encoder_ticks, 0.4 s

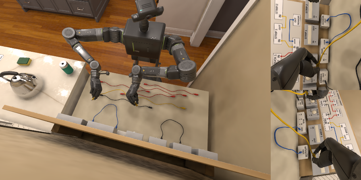R joints 121 70 -124 130 7 -42 48, 536 -250 153, 75 -25 -61, 56 73 38, 2, tips 12 34 124, 16 57 126, 6 44 68, -10 41 61, -21 40 55. L joints 119 19 -111 121 37 -87 61, 515 45 155, 57 48 -67, -76 62 -20, 2, tips 13 -34 125, 16 -57 126, 6 -44 68, -10 -42 61, -22 -40 55. Torso joints 217. Base. Camera 783 148 1013, -39 -13 -91, -24 97 -4
3424,2845,639,3532,2122,1567,2595,2,12,34,124,16,57,126,6,44,68,-10,41,61,-21,40,55,3397,2259,788,3422,2470,1057,2738,2,13,-34,125,16,-57,126,6,-44,68,-10,-42,61,-22,-40,55,217,0,0,2048

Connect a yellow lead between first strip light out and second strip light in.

3440,2874,647,3404,2126,1856,2562,0,13,40,123,16,52,124,6,44,68,-10,41,61,-21,40,55,3379,2197,824,3282,2427,1273,2624,0,14,-40,123,17,-51,124,6,-44,68,-10,-42,61,-21,-40,55,218,0,0,2048
